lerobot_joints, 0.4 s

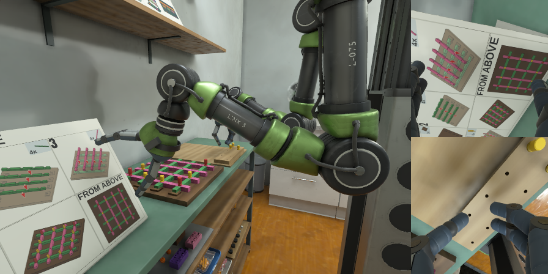R joints 28 -1 115 38 -98 117, 447 -341 87, -1 -1 -100, -70 -71 1, 26, tips 0 -22 146, 12 21 147, -12 21 146. L joints 12 -15 135 0 -104 0, 471 302 167, 81 17 -56, -55 -12 -83, 126, tips 0 75 145, 12 -74 147, -12 -74 147. Torso joints 663. Base. Camera 101 659 336, 40 -89 -21, -91 -41 0
{"right_j1.pos": 27.9, "right_j2.pos": -1.1, "right_j3.pos": 114.8, "right_j4.pos": 37.7, "right_j5.pos": -98.2, "right_j6.pos": 117.5, "right_grip.pos": 21, "right_thumb_x.pos": 0.0, "right_thumb_y.pos": -22.2, "right_thumb_z.pos": 145.8, "right_index_x.pos": 11.5, "right_index_y.pos": 21.2, "right_index_z.pos": 146.5, "right_middle_x.pos": -11.5, "right_middle_y.pos": 21.2, "right_middle_z.pos": 146.4, "left_j1.pos": 11.7, "left_j2.pos": -15.2, "left_j3.pos": 135.2, "left_j4.pos": 0.1, "left_j5.pos": -104.2, "left_j6.pos": 0.1, "left_grip.pos": 100, "left_thumb_x.pos": 0.0, "left_thumb_y.pos": 75.2, "left_thumb_z.pos": 145.4, "left_index_x.pos": 11.5, "left_index_y.pos": -74.1, "left_index_z.pos": 146.5, "left_middle_x.pos": -11.5, "left_middle_y.pos": -74.1, "left_middle_z.pos": 146.5, "t1.pos": 662.5, "forward.pos": 0.0, "left.pos": 0.0, "turn_left.pos": 0.0}

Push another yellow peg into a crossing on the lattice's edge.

{"right_j1.pos": 40.4, "right_j2.pos": 6.4, "right_j3.pos": 105.5, "right_j4.pos": 40.6, "right_j5.pos": -102.5, "right_j6.pos": 108.6, "right_grip.pos": 21, "right_thumb_x.pos": 0.0, "right_thumb_y.pos": -22.3, "right_thumb_z.pos": 145.8, "right_index_x.pos": 11.5, "right_index_y.pos": 21.3, "right_index_z.pos": 146.5, "right_middle_x.pos": -11.5, "right_middle_y.pos": 21.3, "right_middle_z.pos": 146.3, "left_j1.pos": 11.7, "left_j2.pos": -15.3, "left_j3.pos": 135.3, "left_j4.pos": 0.0, "left_j5.pos": -104.2, "left_j6.pos": 0.2, "left_grip.pos": 100, "left_thumb_x.pos": 0.0, "left_thumb_y.pos": 75.2, "left_thumb_z.pos": 145.4, "left_index_x.pos": 11.5, "left_index_y.pos": -74.1, "left_index_z.pos": 146.5, "left_middle_x.pos": -11.5, "left_middle_y.pos": -74.1, "left_middle_z.pos": 146.5, "t1.pos": 662.5, "forward.pos": -0.1, "left.pos": -0.2, "turn_left.pos": 0.0}
